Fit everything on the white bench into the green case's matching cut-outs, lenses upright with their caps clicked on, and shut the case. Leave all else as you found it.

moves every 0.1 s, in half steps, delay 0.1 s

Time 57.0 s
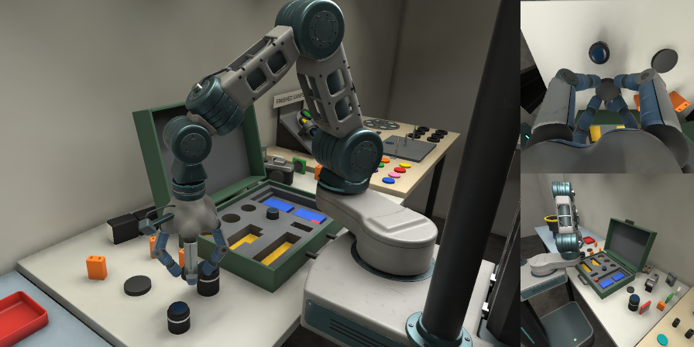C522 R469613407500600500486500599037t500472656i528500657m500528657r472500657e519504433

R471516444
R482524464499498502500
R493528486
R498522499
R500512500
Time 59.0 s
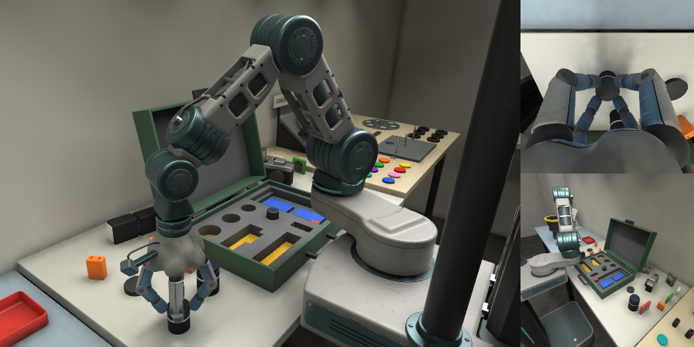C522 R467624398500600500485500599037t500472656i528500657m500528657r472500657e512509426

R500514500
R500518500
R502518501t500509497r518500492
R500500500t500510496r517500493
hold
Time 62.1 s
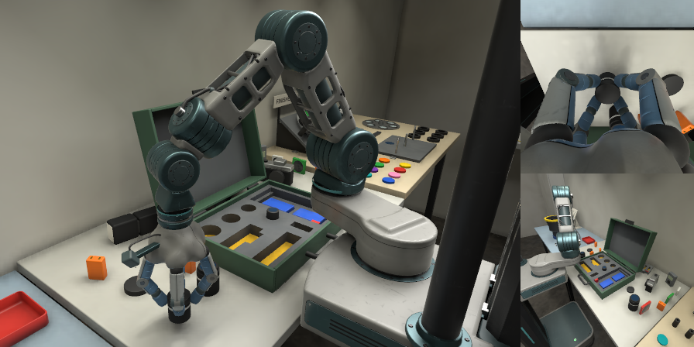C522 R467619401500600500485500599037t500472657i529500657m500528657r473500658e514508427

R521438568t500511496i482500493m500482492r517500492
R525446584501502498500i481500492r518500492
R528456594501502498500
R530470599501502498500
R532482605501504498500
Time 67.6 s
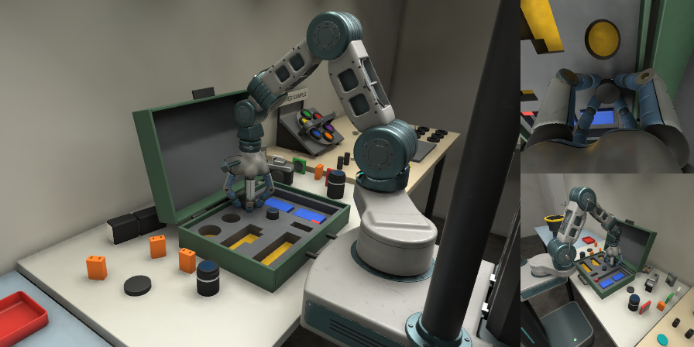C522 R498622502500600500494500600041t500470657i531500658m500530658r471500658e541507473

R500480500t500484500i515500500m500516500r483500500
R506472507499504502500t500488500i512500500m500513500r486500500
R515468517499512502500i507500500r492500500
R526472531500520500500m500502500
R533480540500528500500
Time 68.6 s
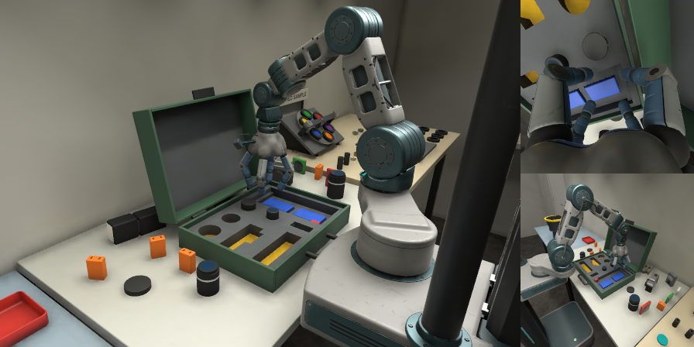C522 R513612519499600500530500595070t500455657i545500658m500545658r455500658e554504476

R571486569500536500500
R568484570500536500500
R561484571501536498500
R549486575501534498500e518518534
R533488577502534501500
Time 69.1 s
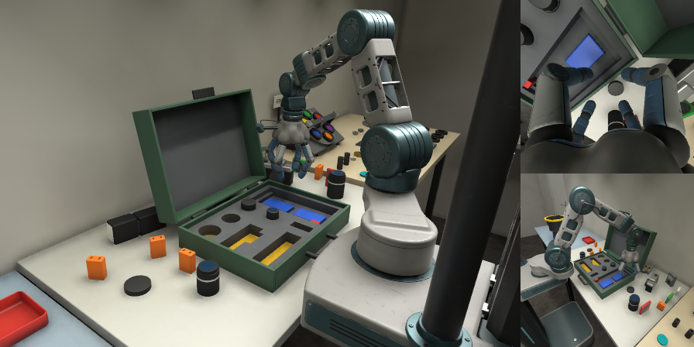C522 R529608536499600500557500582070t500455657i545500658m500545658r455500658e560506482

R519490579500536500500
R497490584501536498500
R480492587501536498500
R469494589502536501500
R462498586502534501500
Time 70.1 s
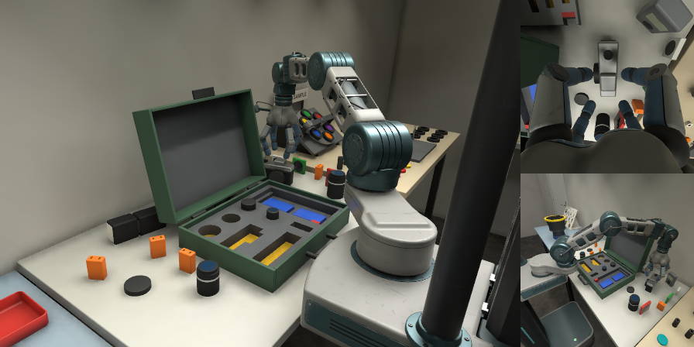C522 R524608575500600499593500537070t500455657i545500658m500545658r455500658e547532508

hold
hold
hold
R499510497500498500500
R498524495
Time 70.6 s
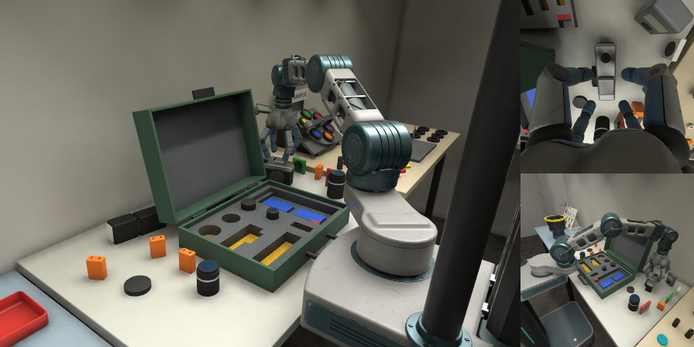C522 R524609576500600500593500537070t500455657i545500658m500545658r455500658e547532508

R497542497500498500500
R499548497500498500500
R501540498
R500526500
R500512500
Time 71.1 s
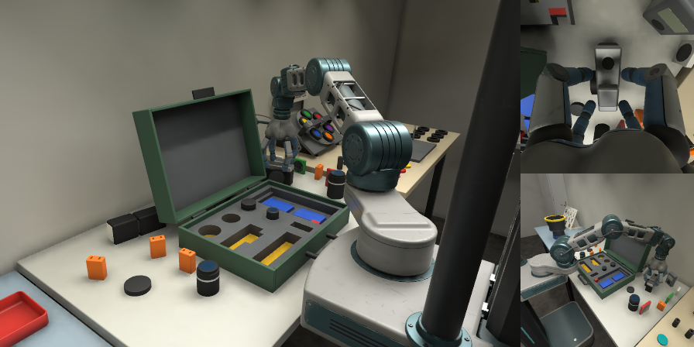C522 R523619575500600500592500538070t500455657i545500658m500545658r455500658e546534509

hold
hold
Rt500505500i495500500m500494500r506500500
hold
Ri495500500m500494500r506500500
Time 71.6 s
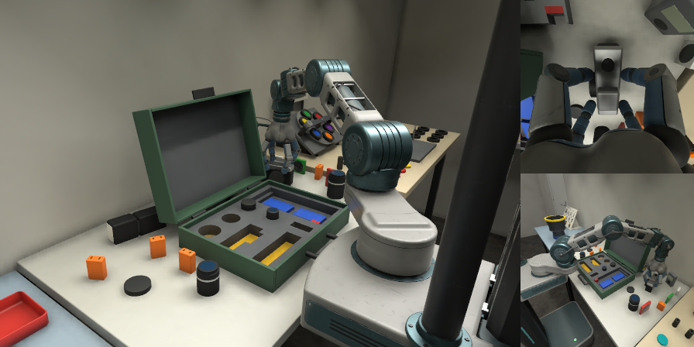C522 R523620575500600500592500538066t500457657i543500658m500542658r457500658e546535509

Rt500504501i499500500m500500499r506500500
Rt500504501r502500500
Rt500501500i498500499m500497499r502500499
Rt500506497i487500496m500485496r512500496
Rt500512495i476500492m500474492r522500492
R500498500t500518493i470500488m500469488r529500488
R498486499i472500489m500471489
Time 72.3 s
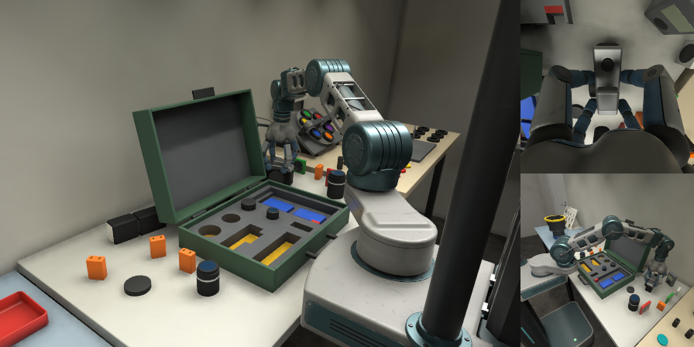C522 R523621575500600500592500538057t500463657i538500657m500539657r463500657e546535509

R502470496500498500500t500516494
R510456482500496500500e519468482
R517450464500492500500
R530448443500486500500
R536450424500480500500
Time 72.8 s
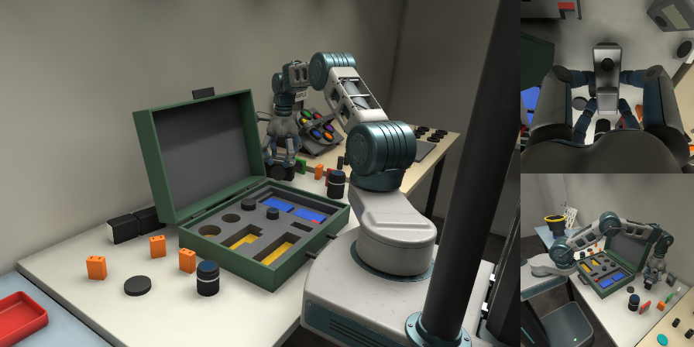C522 R526612570500600500590500543056t500463656i538500657m500538657r464500657e551524503

R542454411499476502500
R542456407497474501500
R531460400498472499500
R517464394498470499500
R498472391497466501500
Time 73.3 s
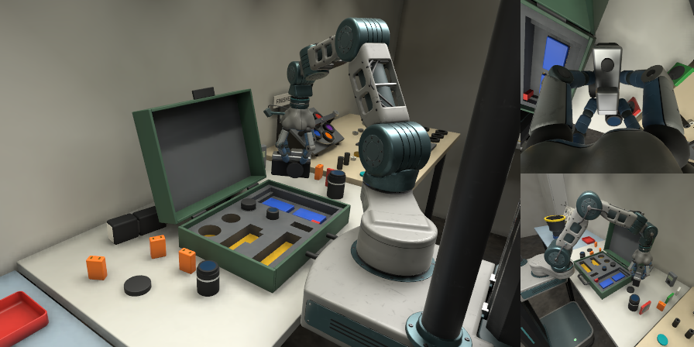C522 R535602548500600501580500561056t500463656i538500657m500538657r464500657e561508487

R482480393497464501500
R466488396498464499500e515478439
R451492399498462499500
R444498402498462499500
R435502407498464499500
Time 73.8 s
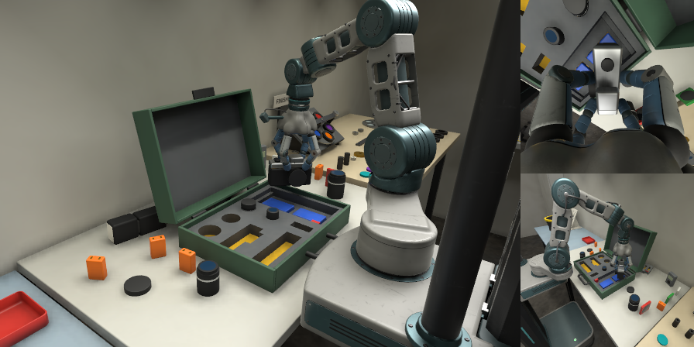C522 R529598520500600501556500583056t500463656i538500657m500538657r464500657e567499467

R432504408497464501500
R434502409497464501500
R437502408498464499500
R437502408498464499500
R439504407497462501500
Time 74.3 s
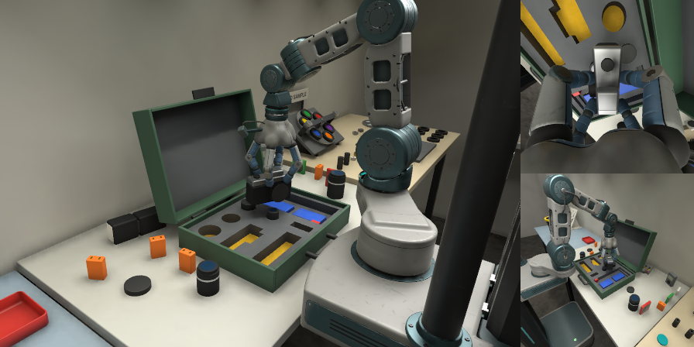C522 R511599493500600500521500598056t500463656i538500657m500538657r464500657e561497458

R444502407497462501500
R451504410500466500500
R460506420499470502500
R474516439497478501500
R484526461497486501500
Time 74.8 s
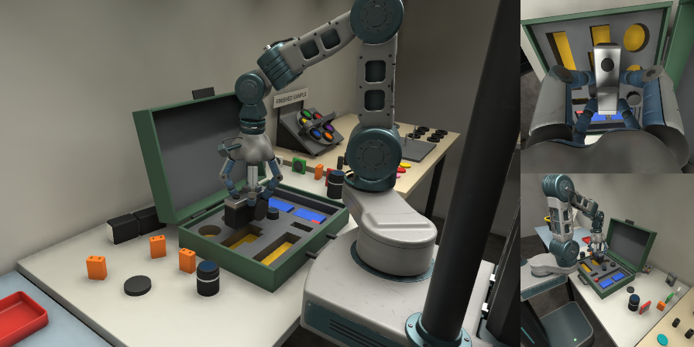C522 R498601471500600500492500600056t500463656i538500657m500538657r464500657e557497455

R491530481500492500500
R496524494
R500512500
R502502501i473501489r527501488
Ri473501489r527501488
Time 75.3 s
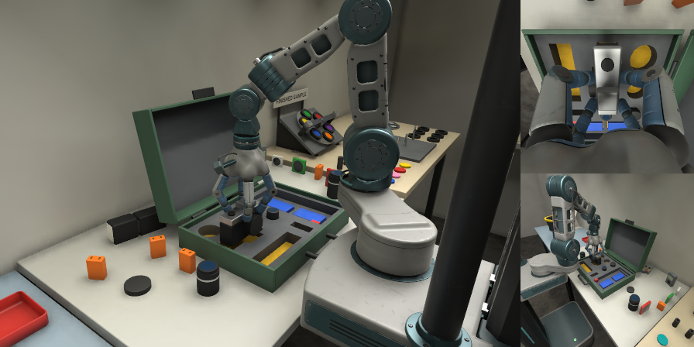C522 R496608466500600500485500599056t500463656i538500657m500538657r464500657e551497455

Ri473501489r527501488
Ri473501489r527501488
R502500501497500501500i473501489r527501488
R502504501i473501489r527501488
R502506501i473501489r527501488
R500506500i473501489r527501488
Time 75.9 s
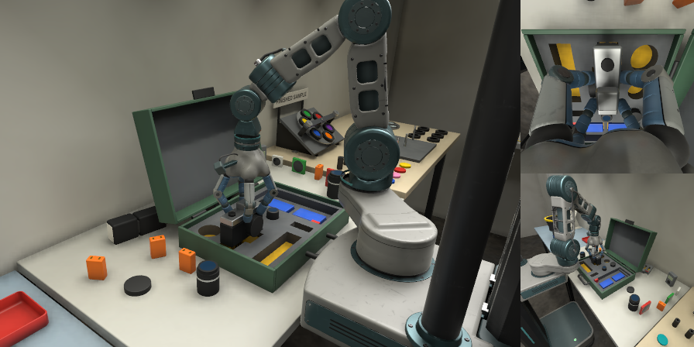C522 R496609466500600499485501599056t500463656i538500657m500538657r464500657e551497455

R500506500i473501489r527501488
R500508500i473502489r527502488
R498508499i473502489r527502488
R501508498i473502489r527502488
R500506500i473502489r527502488
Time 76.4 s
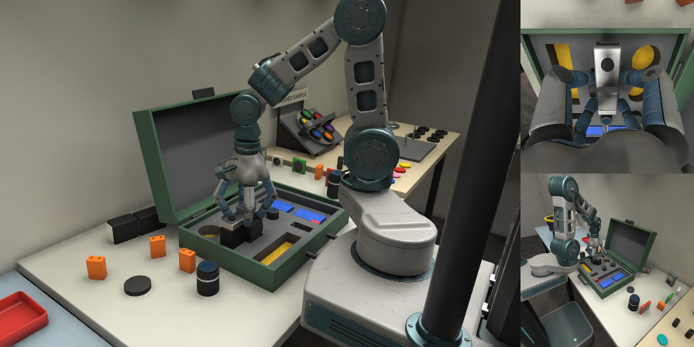C522 R496611466500600499485501599056t500463656i538500657m500538657r464500657e548498455

R500506500i473502489r527502488e498506506
R500508500i473502489r527502488e498506506
R503508499i473502489r527502488
R500508500i473502489r527502488
R500508500i473502489r527502488
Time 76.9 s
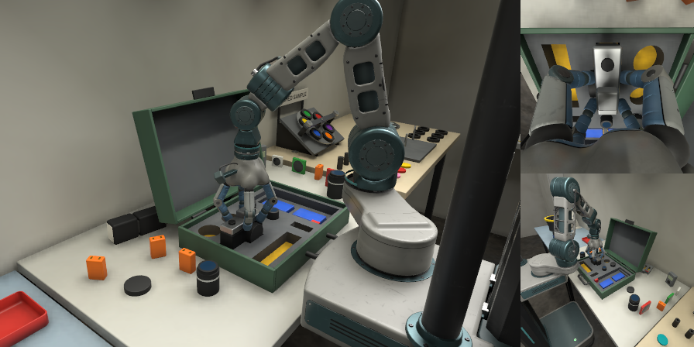C522 R496615466500600499485501599056t500463656i538500657m500538657r464500657e547499456

R500508500i473502489r527502488
R501508498i473502489r527502488
R501508498i473502489r527502488
R500506500i473502489r527502488
Ri474502490r527502489
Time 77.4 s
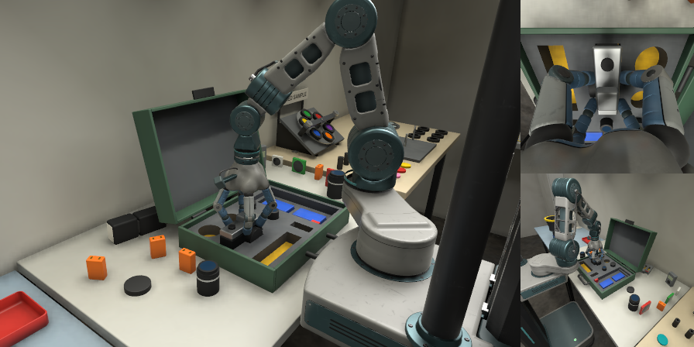C522 R496617466500600499485501599055t500464656i538500657m500538657r464500657e545499457

R500502500i474502490r527502489
Ri474502490r527502489
R500496500i474502490r527502489
Ri474502490r527502489
Ri474502490r527502489
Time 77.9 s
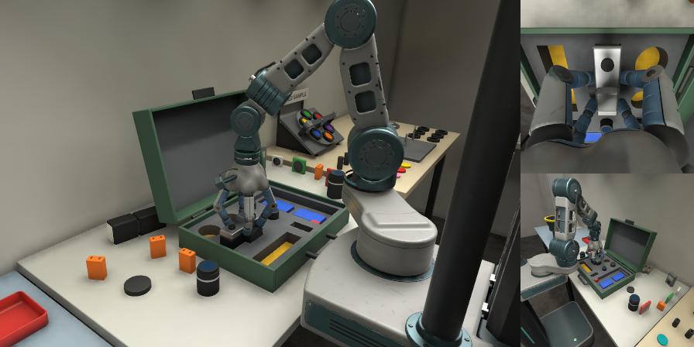C522 R496617466500600499485501599055t500464656i538500657m500538657r464500657e545499457

Ri474502490r527502489
Ri474502490r527502489
Ri474502490r527502489
R500504500t500510497i482502494m500482494r518502494
R500502500t500502499i496500499m500496499r504500499
Rt500498500i502500500m500502500r498500500
R500500500t500497500i504500500m500504500r496500500
R500496500t500497500
R500484500
R498470499
R494454498
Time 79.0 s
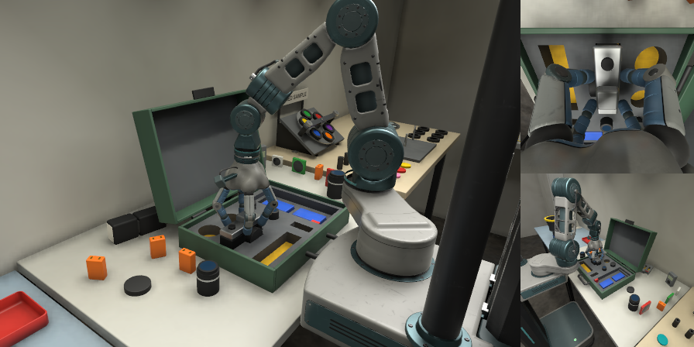C522 R496616466500600499485501599064t500459656i542500657m500542657r459500657e546499456

R484448491r498500500
R463452475t500499501i501500500m500501500
R439466459501500498500t500498501r498500500
R423490450
R419512446r499500500
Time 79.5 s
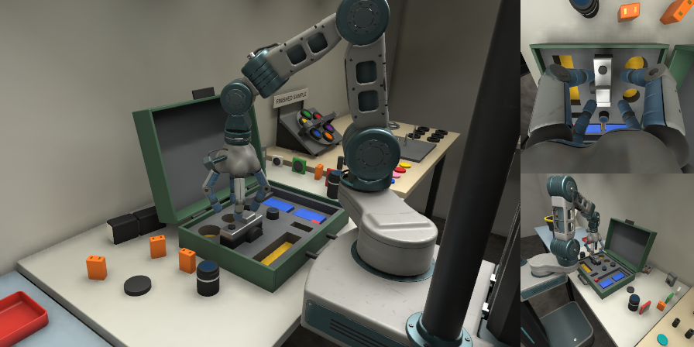C522 R488604461500600499485501599065t500458657i542500657m500543657r458500657e547498454

R419526446t500499500
R419532446
R420538447
R420540447
R422540448502500501500
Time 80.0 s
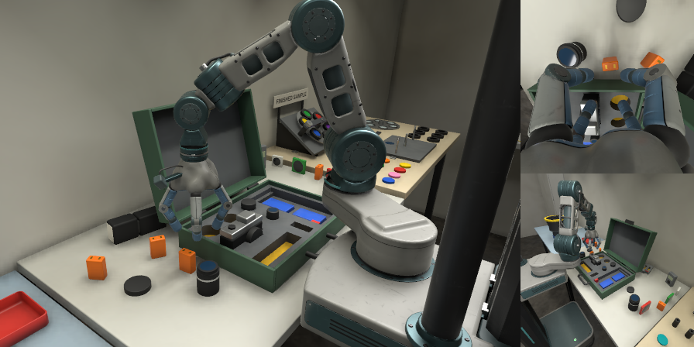C522 R467610446501600499485501599067t500457657i543500657m500543657r457500657e524502449

R422538448
R420536447
R421532449e433542469
R430530455
R448530465
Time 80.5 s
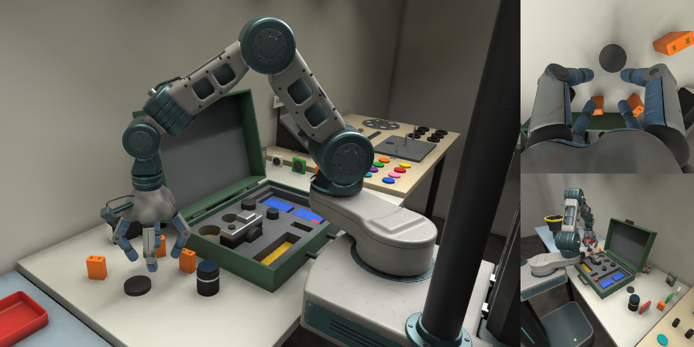C522 R445620432501600500485500599067t500457657i543500657m500543657r457500657e502512440

R469532480
R488530493
R497516501
hold
hold
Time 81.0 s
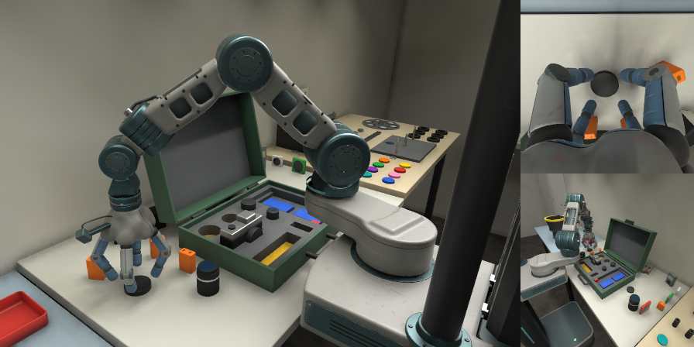C522 R438628427501600500485500599067t500457657i543500657m500543657r457500657e494518436

Rt500502500i499500500m500498500r502500500
R503502499i496500499m500496499r504500499
R507506499t500501500i500500501m500499500r501500500
R507508499t500504499i495500499m500494499r506500499
R507508499t500501501i501500501m500500501r500500501
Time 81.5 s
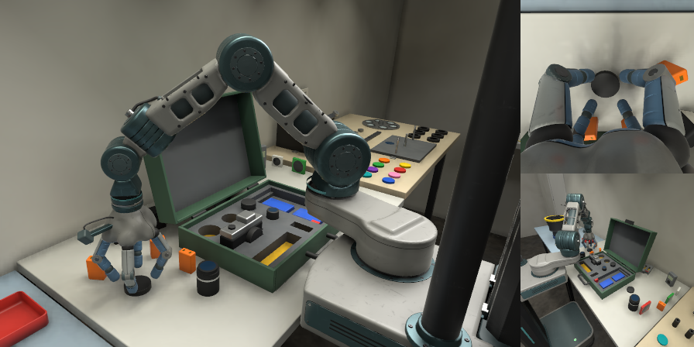C522 R439629427500600500485500599063t500458657i541500657m500541657r459500657e494518436

R505510498t500504499i493500499m500494499r506500499
R503512499t500500501i500500501m500501501r499500501
R500512500
R500510500
R500510500501500503500
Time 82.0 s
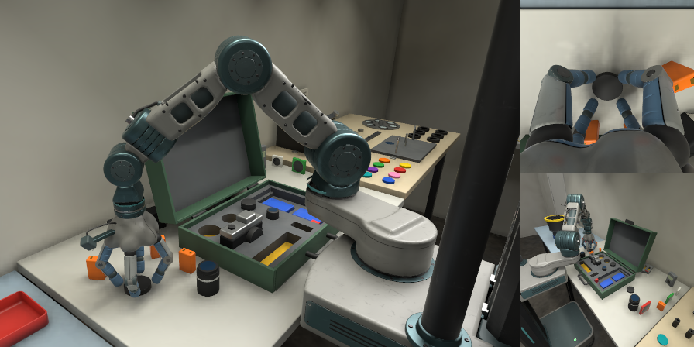C522 R439632426501600500485500599059t500460658i539500657m500539657r461500657e493519436

R500510500
R500512500
R502512501
R500500500
hold
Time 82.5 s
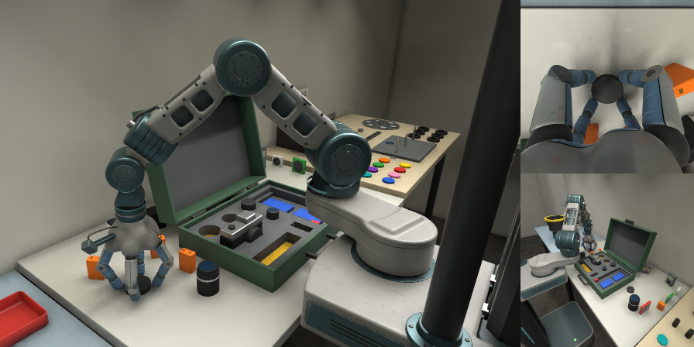C522 R439633426499600500485500599060t500461658i539500658m500539658r461500658e492520435

R500500500
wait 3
Rt500503500i497500500m500497500r503500500
Rt500506500i494500500m500494500r506500500
hold
Rt500506500i494500500m500494500r506500500
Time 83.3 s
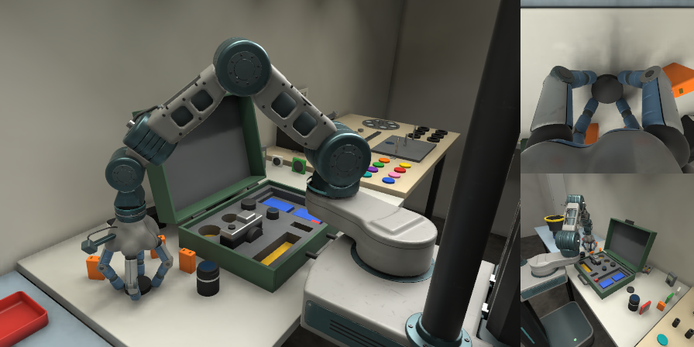C522 R439633426499600500485500599054t500464658i536500658m500537658r463500658e493520435

Rt500504498i494500498m500494498r506500498
Rt500509496i487500495m500487495r513500495
Rt500513495i480500492m500480492r520500492
R502490501t500513495
R502476501
R511462509
R523454523
R538450538
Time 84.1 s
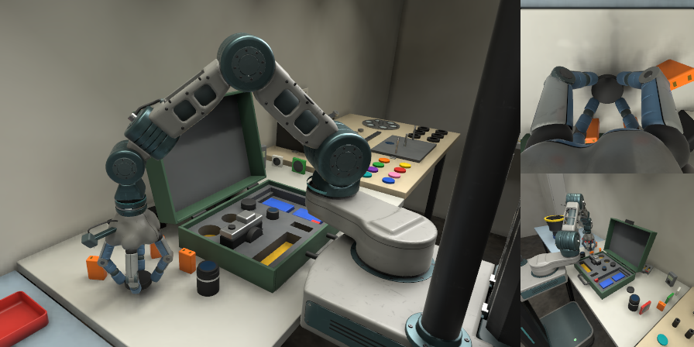C522 R440629427499600500485499599051t500466657i535500658m500535658r465500657e495517436

R554448551
R564450560
R570450566
R575454569499502497500
R578460572
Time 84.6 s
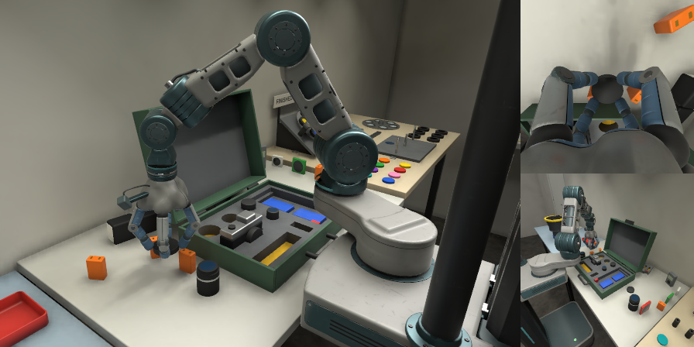C522 R455615441499600500485499599051t500466657i535500658m500535658r465500657e513507445

R577466574
R577468574
R580472573
R581476575
R581478575501502498500
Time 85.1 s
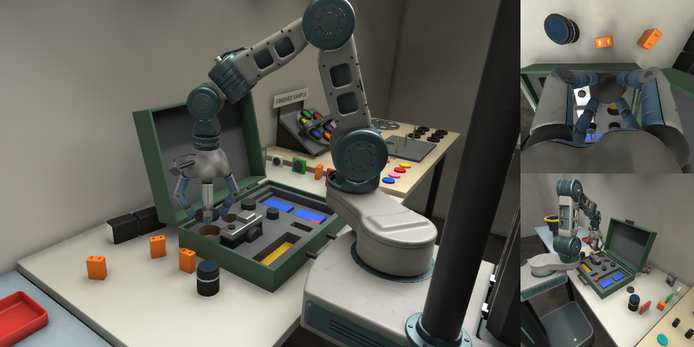C522 R478605463499600500486500599051t500466657i535500658m500535658r465500657e539499455

R579480575
R579480575
R581482575
R581484575501502498500e560498512
R580486577
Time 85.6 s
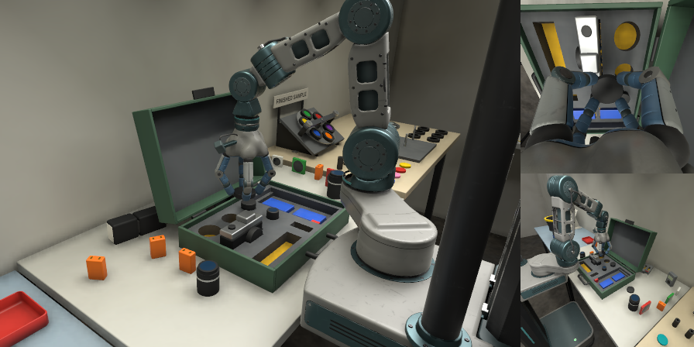C522 R497600481499600500487500599051t500466657i535500658m500535658r465500657e554497457

R581486575500502500500
R579486575
R581488575t500511496
R583490576501502498500
R580492577
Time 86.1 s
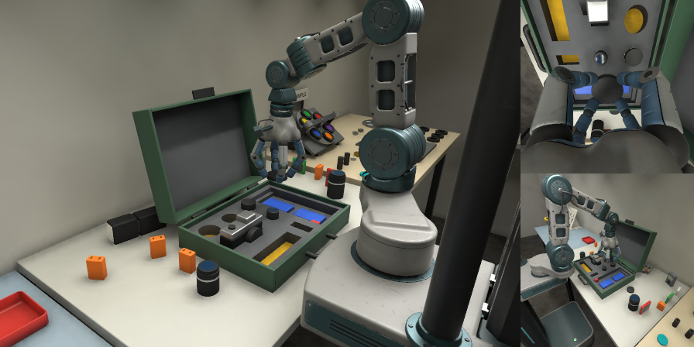C522 R519597502499600500488500599051t500465657i535500658m500535658r465500657e567497459

R578494577
R581496575
R583498576
R580502577500502500500
R580506577e523518542
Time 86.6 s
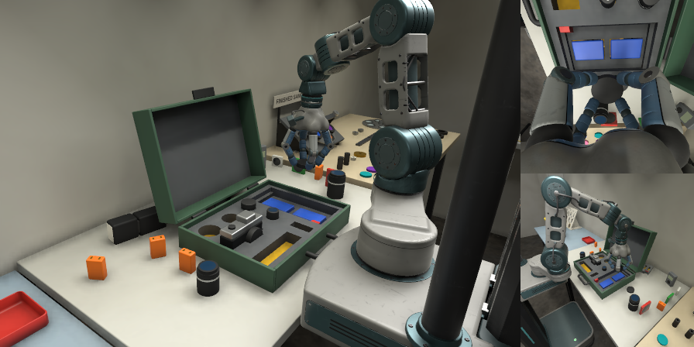C522 R541595522500600500489500599051t500465657i535500658m500535658r465500657e573499466

R581514575e524520545
R580522573503502499500e523522549
R573526570
R565530562
R551534548
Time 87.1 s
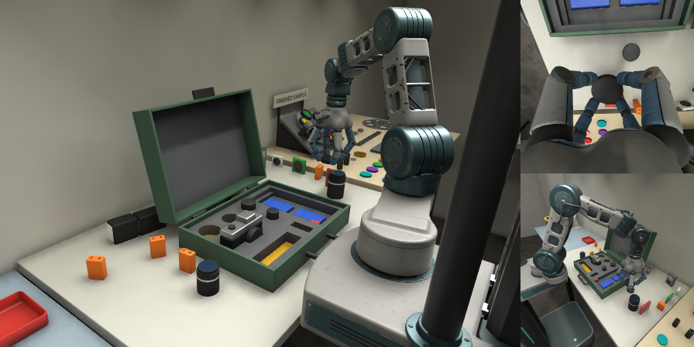C522 R562600542500600499490501599051t500465657i535500658m500535658r465500657e579504479

R535536534
R518534519
R506530507
R500520500
hold
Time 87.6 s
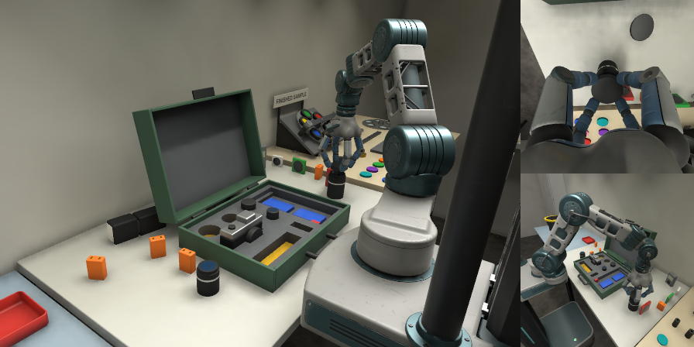C522 R571609551500600500490500599051t500465657i535500658m500535658r465500657e581510488

hold
hold
hold
R497504501
R497508501
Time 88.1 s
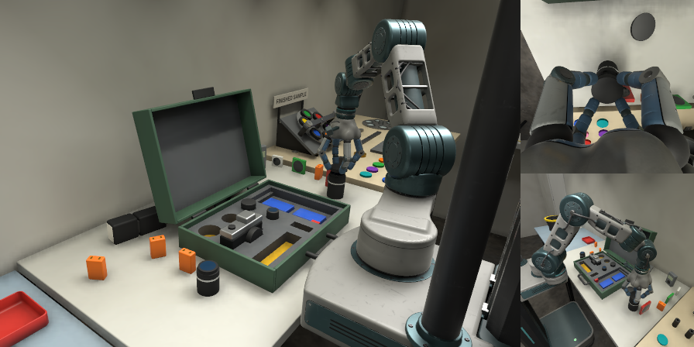C522 R571610550500600500490500600051t500465657i535500658m500535658r465500657e581510488

R497510501
R500510500
R500510500
R500510500
R500510500
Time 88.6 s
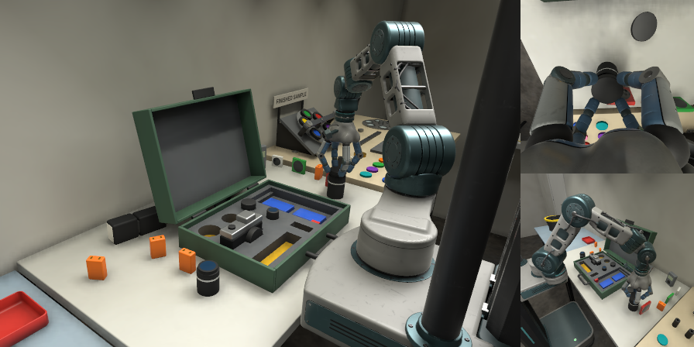C522 R570613551500600500490500600051t500465657i535500657m500535658r465500657e580511489

R500512500
R500512500t500511497i481501492m500480492r519501492
R500512500
R500516500
R500520500
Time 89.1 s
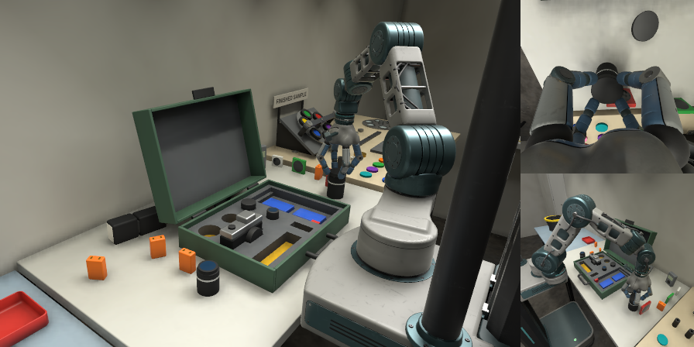C522 R570614551500600501490499600050t500465657i535500657m500535657r465500657e580511490

R500520500
R499500502t500513496i482500494m500482494r518500494
hold
hold
hold
